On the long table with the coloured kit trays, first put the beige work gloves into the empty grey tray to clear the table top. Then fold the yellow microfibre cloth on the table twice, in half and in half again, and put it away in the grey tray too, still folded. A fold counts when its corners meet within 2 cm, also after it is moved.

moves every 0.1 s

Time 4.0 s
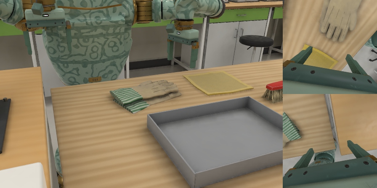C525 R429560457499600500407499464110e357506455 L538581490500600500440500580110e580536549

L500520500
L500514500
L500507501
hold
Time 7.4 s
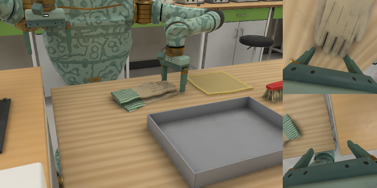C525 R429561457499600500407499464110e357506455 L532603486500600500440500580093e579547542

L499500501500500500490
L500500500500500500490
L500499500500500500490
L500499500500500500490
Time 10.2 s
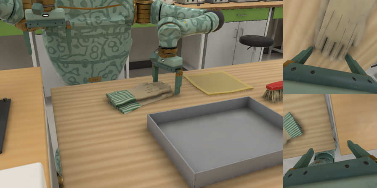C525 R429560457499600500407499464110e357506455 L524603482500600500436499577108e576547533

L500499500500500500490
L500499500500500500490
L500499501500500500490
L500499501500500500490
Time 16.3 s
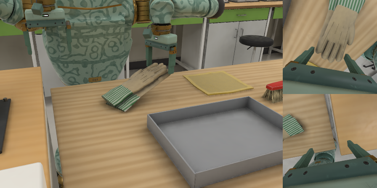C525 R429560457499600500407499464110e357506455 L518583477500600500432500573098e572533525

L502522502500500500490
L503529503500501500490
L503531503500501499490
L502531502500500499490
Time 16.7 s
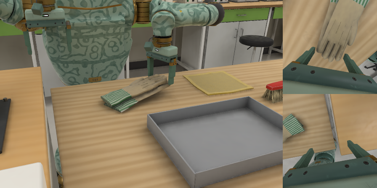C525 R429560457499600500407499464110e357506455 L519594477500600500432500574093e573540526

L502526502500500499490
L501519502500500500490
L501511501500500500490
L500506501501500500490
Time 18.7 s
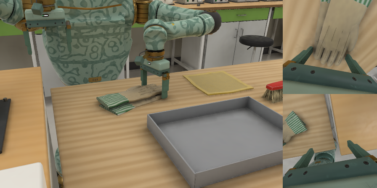C525 R429560457499600500407499464110e357506455 L513603473500600501439500579106e569546519

L500499500499500500490
L499499501500500500490
L499499501500500500490
L500499500500500500490
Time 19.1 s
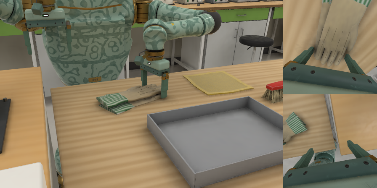C525 R429560457499600500407499464110e357506455 L512603473500600500439500579100e569546519

L500500500500500500490
L500499500500500500490
L500499501500500500490
L500499501500500500490
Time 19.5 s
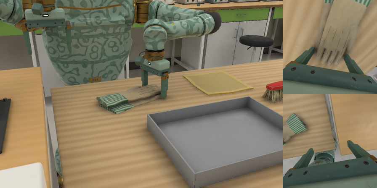C525 R429560457499600500407499464110e357506455 L513603473500600501439500579096e569546519

L499499501500500500490
L499499500500500500490
hold
hold
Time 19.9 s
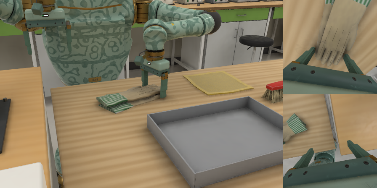C525 R429560457499600500407499464110e357506455 L512603473500600501439499579094e569546518

L500500501499500500490
hold
L500498501
L500493500
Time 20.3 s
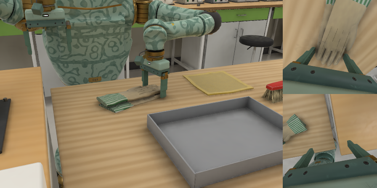C525 R429560457499600500407499464110e357506455 L513603473500600500439500579092e569546519

L500486500
L499477500500500501490
L499469500
L499465501e499481500
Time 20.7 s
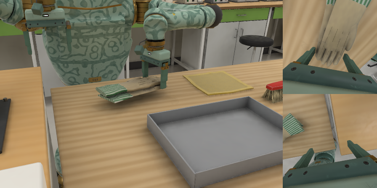C525 R429560457499600500407499464110e357506455 L513595473500600500439500579091e569540519

L500466501
L500472500
L499480500
L499489500
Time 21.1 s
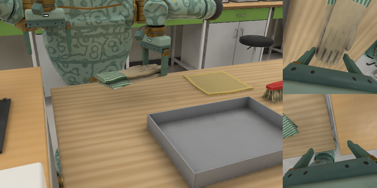C525 R429561457499600500407499464110e357506455 L513583473500600501439500579090e569533519

hold
L500499501
hold
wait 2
L508499494499499500500
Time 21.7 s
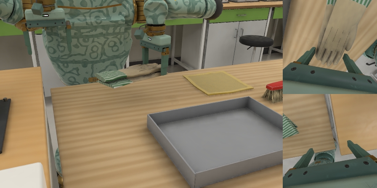C525 R429560457499600500407499464110e357506455 L513582473500600501439500579090e569533519

L518498487498499499500
L527498479497498498500
L533498474496498498500
L536498472495498498500
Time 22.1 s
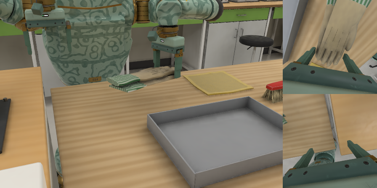C525 R429560457500600500407500464110e357506455 L525582463502600497437504577090e570534520

L537498472495498497500
L537498472496498497500
L537497472496498497500
L537497472495498497500
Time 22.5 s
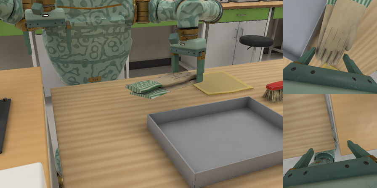C525 R429560457500600500407499464110e357506455 L538582452506600493435509575090e570537520

L537497472495497497500
L537497471495497497500
L537497471496498496500
L537498472496498496500
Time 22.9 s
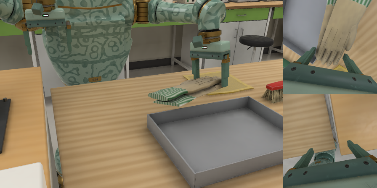C525 R429560457499600500407499464110e357506455 L556581438511599487433517572090e567539516

L537497472495498497500
L536497472495498497500
L536497471495498497500
L535500472495498497500
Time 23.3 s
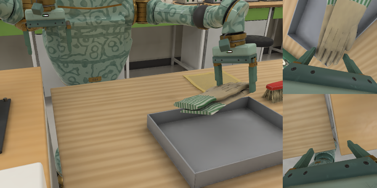C525 R429560457499600500407499464110e357506455 L572581425514597482431523569090e562540508

L532504475495498497500
L523515483497499497500
L512525490
L504528496
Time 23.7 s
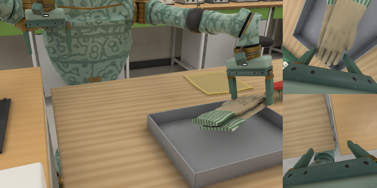C525 R429560457499600500407499464110e357506455 L580589419517596480431526567090e554542501

L500526499498500499500
L499520500
L500514500
L500507500
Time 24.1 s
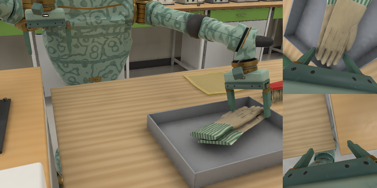C525 R429560457499600500407499464110e357506455 L580597419518596478431528567090e555547502

hold
hold
L499498501
hold
hold
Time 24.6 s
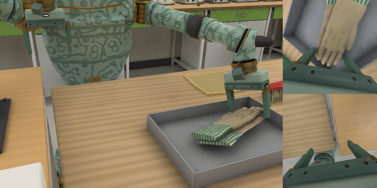C525 R429560457499600500407499464110e357506455 L580598419518596478431528567090e555547502

L500480501500500500520
L499462502
L496460512500501500500
L494471523501503501500
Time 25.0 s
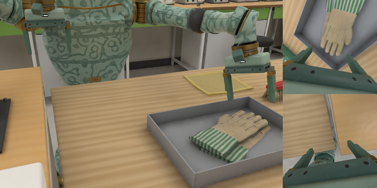C525 R429560457500600500407500464110e357506455 L579584422518596478432528568110e557543504

L494482531503513500500
L492490533504523499500
L492497530505529499500e521502529
L493502527506530499500
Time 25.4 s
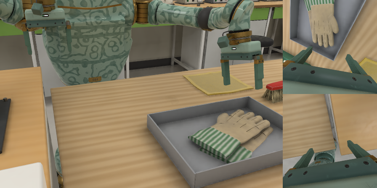C525 R429560457500600500407500464110e357506455 L577581435513597478459525588110e568543517

L493505525506530499500
L493505525506531499500
L493504525505531499500
L493505525505530499500
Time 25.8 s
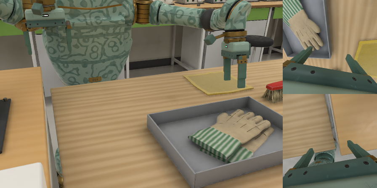C525 R429560457500600500407500464110e357506455 L574582444507598481497519598110e573545525

L493504525506530499500
L493504525506530499500
L494503525505530499500
L494504525505529499500
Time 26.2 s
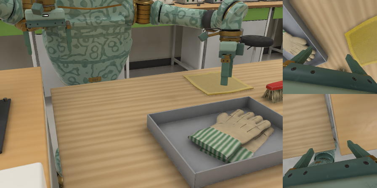C525 R429560457500600500407500464110e357506455 L571584456501599487545511589110e576547533

L494504525506530499500
L494503525506530499500
L495503525505529498500
L495504525505529498500
